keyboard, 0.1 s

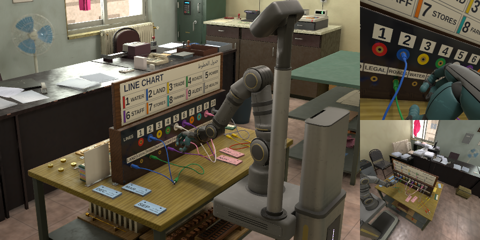R -13 796 1957, -56 83 4, -34 -27 90, 15, tips 14 20 90, 14 59 91, 5 36 62. Base. Camera 942, 0 32 95, 100 1 0

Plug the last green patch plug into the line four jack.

> d1 f7 s2 k1 q4 l1
